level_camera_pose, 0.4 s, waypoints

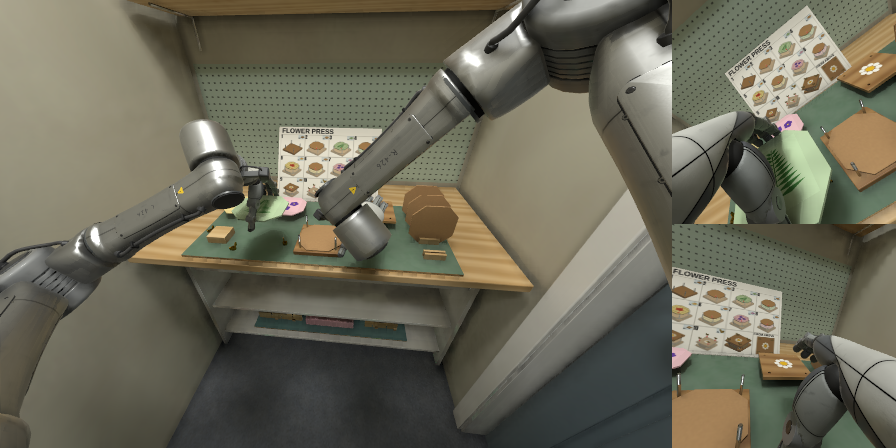R 49 356 507, -21 83 52, 54 -35 77, 104, tips 6 -38 116, 25 140 115, 7 139 116, -11 140 111. L -187 304 514, 1 100 9, -9 9 -99, 104, tips 7 21 128, 26 -124 128, 7 -124 128, -11 -126 123. Base. Head 1 34. Camera 455, 0 56 83, 100 0 0
R512589377479583552554465577104t500500500i500500500m500500500r500500500 L453576379501600509491509401104t500500500i500500500m500500500r500500500 B500500500 E500500

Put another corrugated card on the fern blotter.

R523589374479568570573463558104t500500499i500500501r500499501 L478584385501600509490509401104t499494502i498505502m499502500
